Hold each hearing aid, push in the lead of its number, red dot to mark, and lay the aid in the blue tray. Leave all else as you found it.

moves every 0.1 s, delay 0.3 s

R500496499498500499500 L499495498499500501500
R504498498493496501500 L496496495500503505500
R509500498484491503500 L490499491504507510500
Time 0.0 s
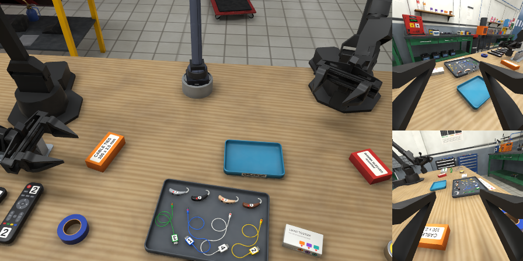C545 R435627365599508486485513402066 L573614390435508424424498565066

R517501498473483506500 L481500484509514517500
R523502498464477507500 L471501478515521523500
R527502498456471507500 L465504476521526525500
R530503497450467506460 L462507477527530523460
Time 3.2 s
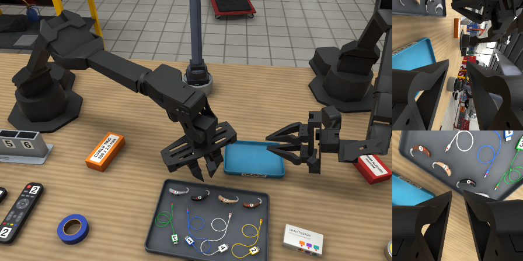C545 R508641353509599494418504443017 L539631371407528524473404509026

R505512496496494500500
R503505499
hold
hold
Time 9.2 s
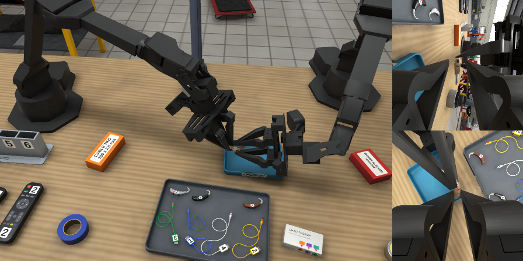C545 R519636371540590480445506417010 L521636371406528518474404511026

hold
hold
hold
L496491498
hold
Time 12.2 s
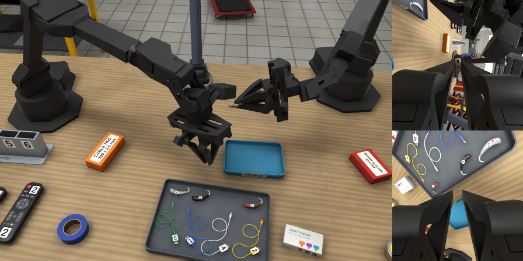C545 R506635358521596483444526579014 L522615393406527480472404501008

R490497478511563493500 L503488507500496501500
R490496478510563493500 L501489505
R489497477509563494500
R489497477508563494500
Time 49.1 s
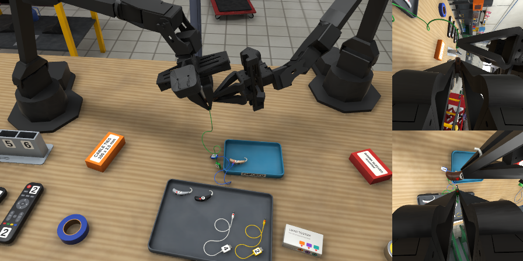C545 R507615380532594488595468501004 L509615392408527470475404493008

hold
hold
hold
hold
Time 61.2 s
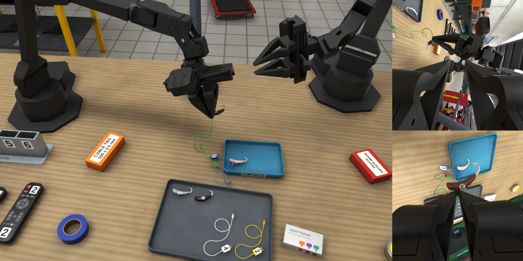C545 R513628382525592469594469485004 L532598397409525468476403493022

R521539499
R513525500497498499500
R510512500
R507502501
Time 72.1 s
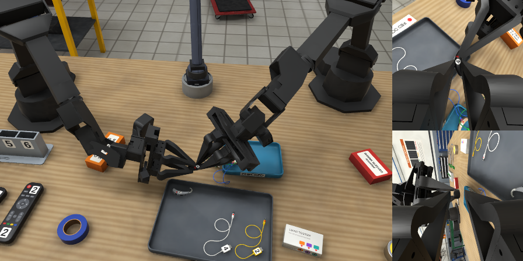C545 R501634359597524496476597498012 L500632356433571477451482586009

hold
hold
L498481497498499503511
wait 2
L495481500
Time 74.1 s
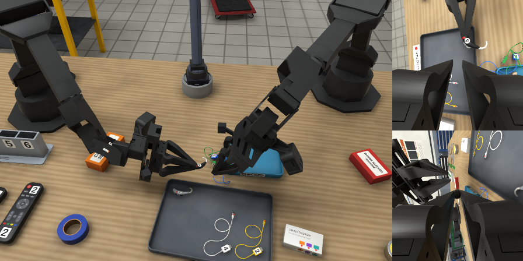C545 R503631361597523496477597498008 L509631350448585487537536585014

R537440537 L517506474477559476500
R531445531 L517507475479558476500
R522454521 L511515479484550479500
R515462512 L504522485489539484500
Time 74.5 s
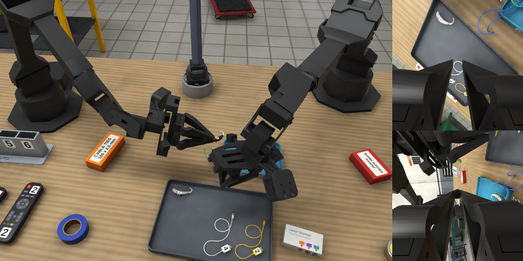C545 R514620373597523497477597497008 L514637344467594491590534528014

R510468506 L498523492494524490500
R507471503 L495518497
L492506499
L493500499
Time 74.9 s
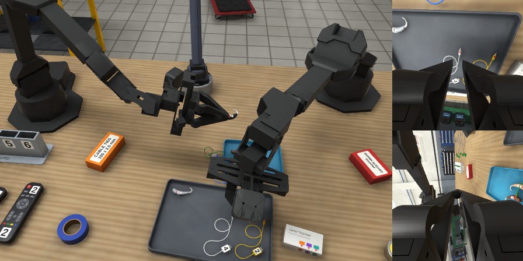C545 R519614379597523496477597497008 L518647339484598492597514478014

hold
hold
hold
hold
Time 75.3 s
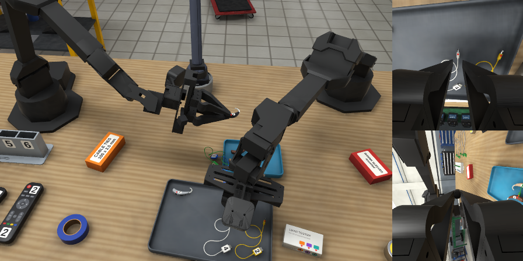C545 R520614379597523496477597497008 L517651338484598491596513475014

L495490500497500502500
L495488499497499503500
L494494500
L495498500498499502500
L495497500
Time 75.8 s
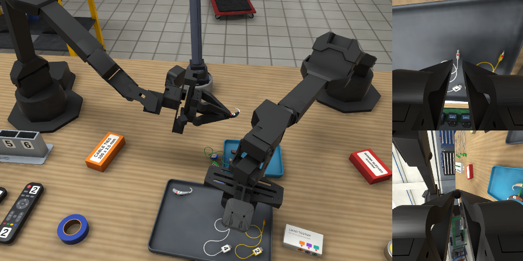C545 R520614379597523496477597497008 L518653338485598491596513475014

L495496501
L495498501499501501500
L495498502
L495497501
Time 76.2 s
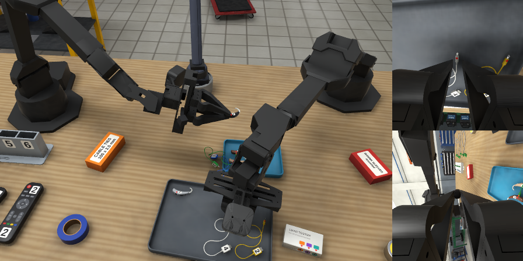C545 R520614379597523496477597497008 L517656338484598490596513476014

hold
hold
L495497501499501501486
hold
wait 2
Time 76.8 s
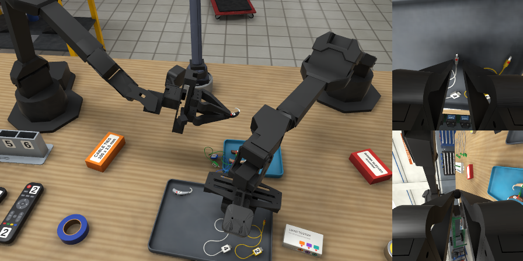C545 R520614379597523496477597497008 L517656338484598491596513476014

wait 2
L496477497498500502500
L497457493496499504500
L499435494495497506500
L501418496493495510500
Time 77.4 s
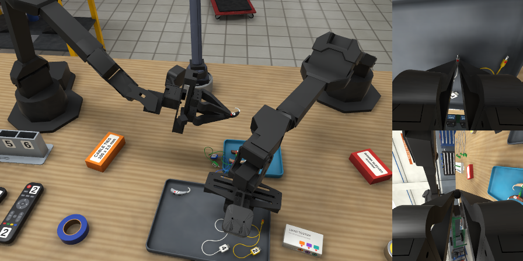C545 R520614379597523496477597497008 L518656338484598490596513476004

L502395496489493515500
L503381496485491520500
L504379497483490522500
L504377498483489523500
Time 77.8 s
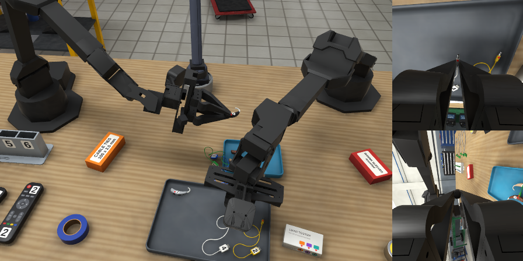C545 R520614379597523496477597497008 L517645338482598489596516478004

L503376500484490523500
L502379504485490522500
L503400519493489517500
L504425536501487513500
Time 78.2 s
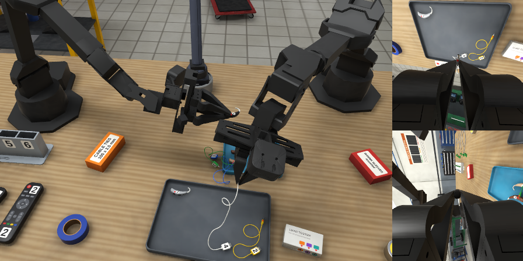C545 R520614379597523496477597497008 L518613338465589472593532485004

L502450551509488508500
L499469559513489506500
L499488559514490504500
L500502553513491504500
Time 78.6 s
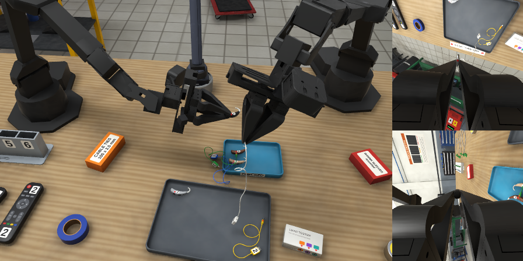C545 R520614379597523496477597496008 L519590342456583464589546498004

L502524537508494504500
L501541522503497503500
L500544514500498503500
L498534515
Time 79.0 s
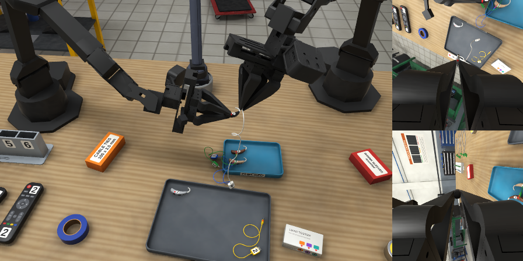C545 R520614379597523496477597496008 L518592359459587475587546517004

L496514517
L496498517
L496488514
L497484510
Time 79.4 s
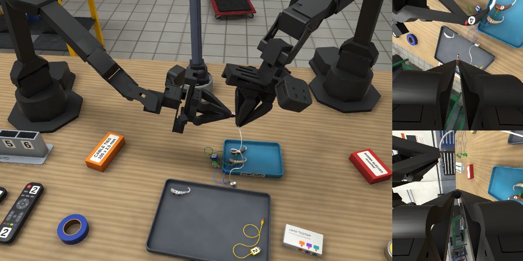C545 R520614379597523496477597496008 L518610363460588477587545521004

L498483507
hold
L499482504
L499482503497500503500
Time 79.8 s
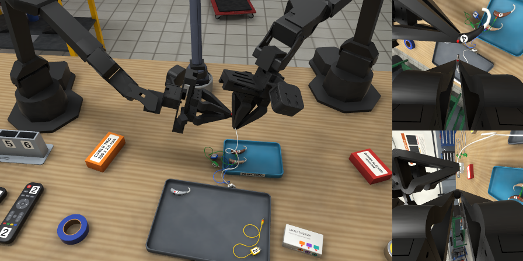C545 R520614379597523496477597496008 L517612367459588477587546520004

hold
hold
hold
hold
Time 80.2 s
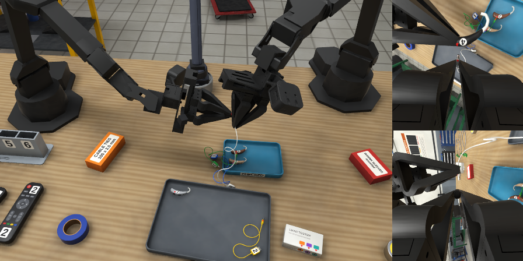C545 R520613379597523496477597496008 L518612367459588477587545520004

hold
hold
hold
R501481501 L498481505
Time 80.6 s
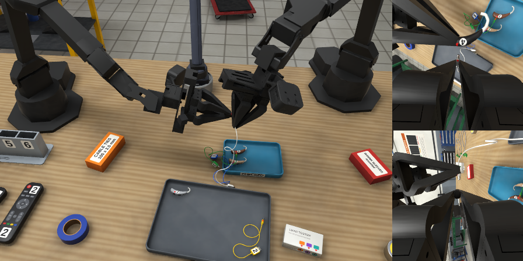C545 R520613379597523496477597496008 L518612367459588477587545520004

R501484501499500496500 L498481507498500504500
L498480509
R500486502 L498480509498501504500
L497481508498501504500
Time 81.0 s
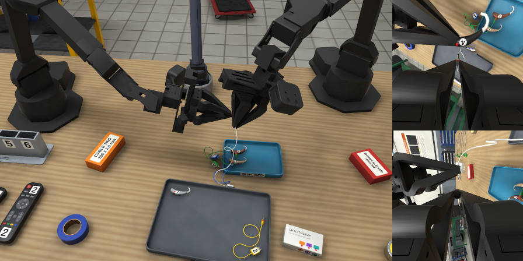C545 R520613379597522496477597497008 L518612367459588476587545521004

L497481507
L498482506
hold
hold
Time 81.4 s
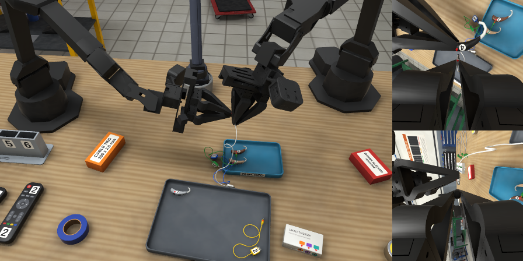C545 R520613379597522496478597497008 L517611369459588477586546521004

hold
R500487502498499498500 L498484504498501503500
R500488501 L498485504498502503500
L497486505499503503500
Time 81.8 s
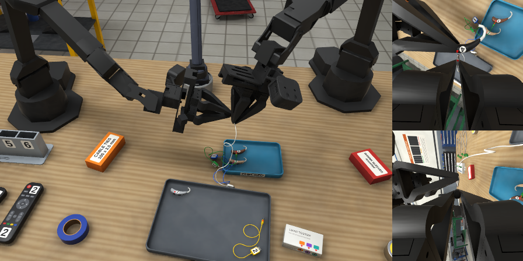C545 R520613379597522496478597497008 L517611369458588477586546520004

R501488500499500498500 L497486506
L498486505499502503500
L499486505
R501487500 L499486504499501503500
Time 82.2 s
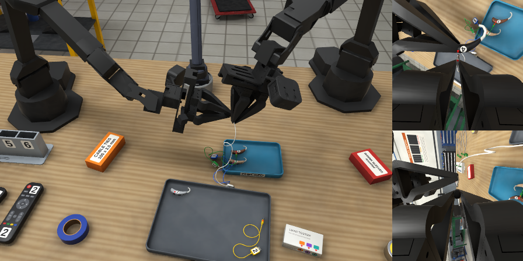C545 R520613379597522496477597496008 L517611370458588478586546519004

hold
L499485503
hold
L499485503
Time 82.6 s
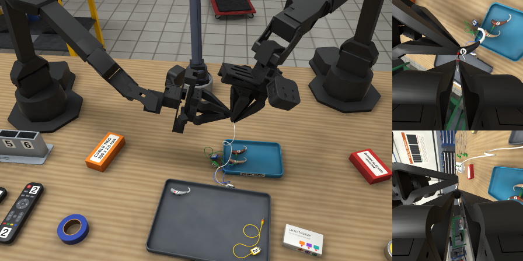C545 R520613379597523496477597495008 L517611371457588479586546519004

R500486496499501497500 L497484506497501503500
R499486493 L495484509496501503500
R498486489499502497500 L493484514495502503500
R497486485499503497500 L490484519
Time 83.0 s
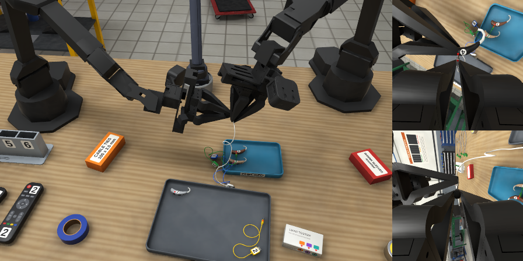C545 R520613379597523496477597495008 L517611371457588480587546519004

R496486480499505497500 L487484522497503503500
R496486476 L485484525499504504500
R495486473499506497500 L484485527499505504500
R495487472499507497500 L483485528500506504500
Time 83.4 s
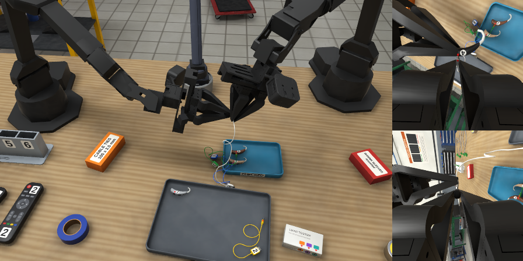C545 R520613380597523497477597495008 L517611372458588477586547519004

L483485529
hold
R494486472
hold
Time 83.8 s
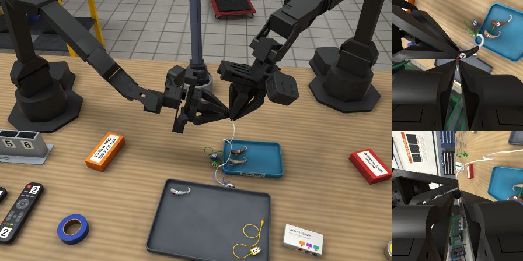C545 R520614379597523496477597495008 L516611372457587476586547519004

R494486473 L484485528
R496487480499504497500 L487486522500505504500
R497487488499503497500 L491486515500503504500
R499487494499501497500 L494487508499502503500
R500487499499500497500 L497487503498501503500
R501488503499499497500 L499487499498500503500
R501488505 L501487497
R501488506499498497500 L501487496
L501487496497499502500
L501487496497499502500
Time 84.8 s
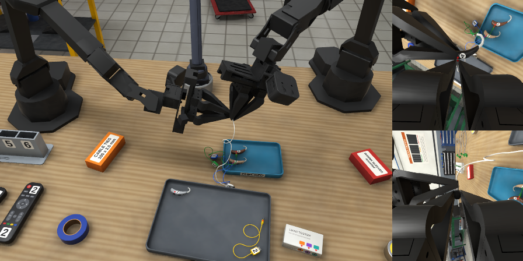C545 R520614379597523496477597495008 L517611372457587476586547519004

hold
R502488505499499498514
hold
hold
hold
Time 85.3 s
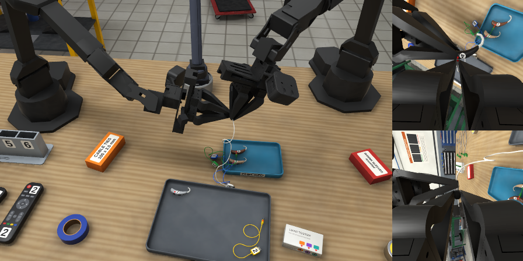C545 R520614379597523496477597495008 L516611372457587476586547518004

R501487503
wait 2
R494484502499499497500
R487482501 L502488496
R477480501499500496500 L508491497497501502500
R471477499 L517498497496506501500
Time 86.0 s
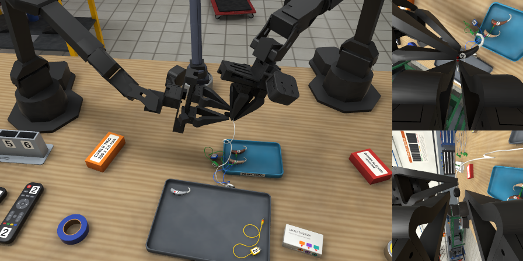C545 R520614380597523497477597494022 L517611372458587476586547518004

R474479500 L527516498493516496500
R481480500 L534533497491527492500
R488482501498500497500 L537550497489535488500
R492483501 L537558498490538487500
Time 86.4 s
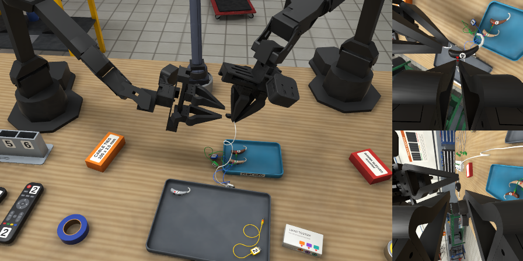C545 R514613381597523497477597495022 L519614372458588477588546513004

R494484500 L536562499490538486500
L533564499491536486500
L526557499493527490500
L517548499496516494500
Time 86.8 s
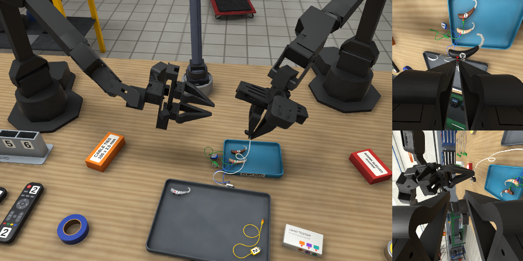C545 R510612381597523497477597494022 L530631372463591483590531471004

L509534499
L504521499
L501511498
L501505497
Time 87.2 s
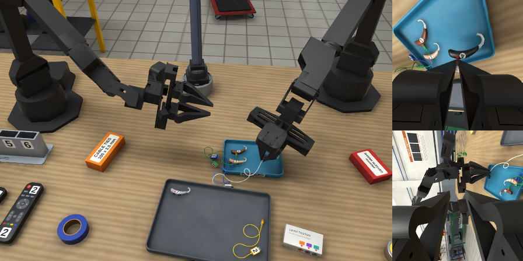C545 R510612381597523497477597494022 L538650372470594487580518443004

hold
hold
hold
hold
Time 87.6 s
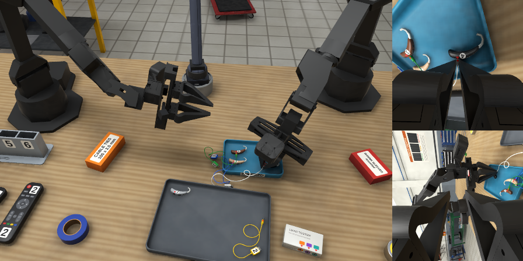C545 R510612381597523497477597494022 L538655373470595487580518443004

hold
hold
hold
hold
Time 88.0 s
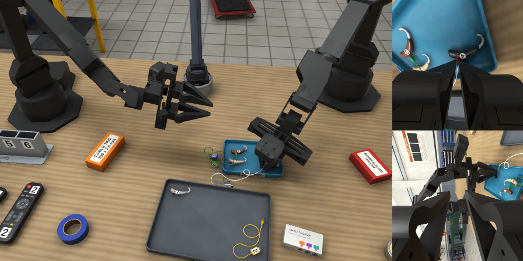C545 R510612381597523497477597494022 L538655372470594487580518443004

hold
hold
hold
hold
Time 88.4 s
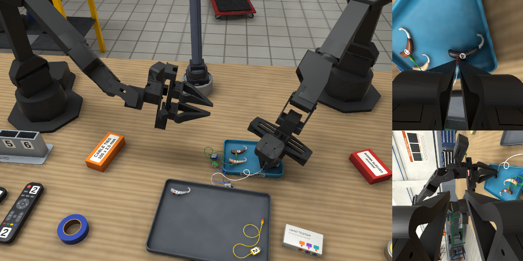C545 R510612381597523497477597494022 L538655372470594487580518443004

hold
hold
hold
hold
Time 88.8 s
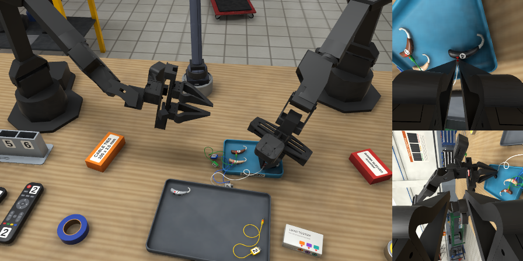C545 R510612381597523497477597494022 L538655372470594487580518443004

hold
hold
L501499498499500501510
L501499498499500500509
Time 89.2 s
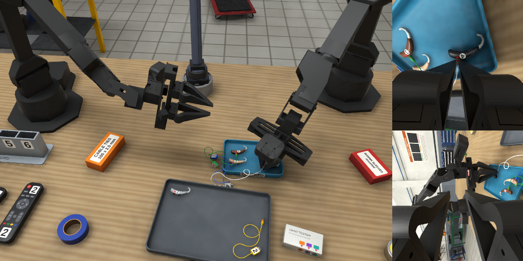C545 R510612381597523497477597494022 L538655372470594487580518443004

hold
hold
hold
hold
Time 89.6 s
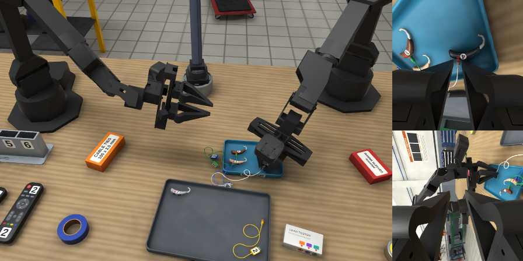C545 R510612381597523497477597494022 L538655372470594487580518443013

hold
hold
hold
hold
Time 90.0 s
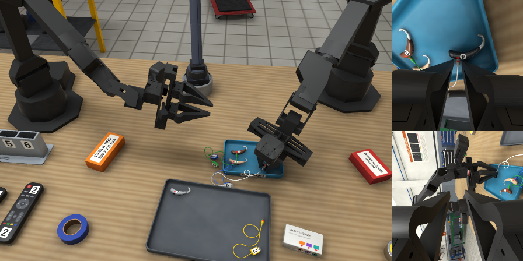C545 R510612381597523497477597494022 L538655372470594487580518443012

hold
hold
hold
hold
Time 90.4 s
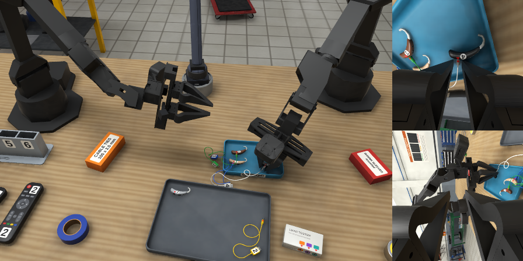C545 R510612381597523497477597494022 L538655372470594487580518443012

hold
hold
hold
hold
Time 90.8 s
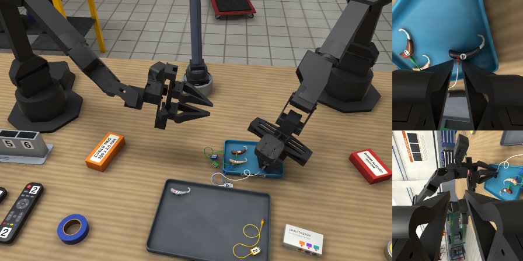C545 R510612381597523497477597494022 L538655372470594487580518443012

hold
hold
hold
hold
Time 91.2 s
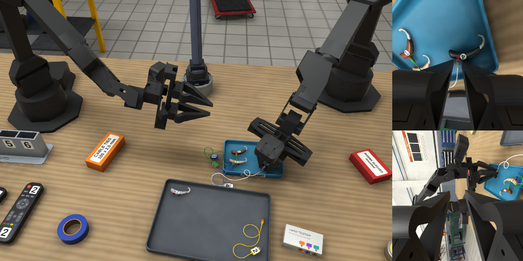C545 R510612381597523497477597494022 L538655372470594487580518443012

hold
hold
R492488496498500497500 L498482497498500502500
R484495491498499498500 L495466496497499503500
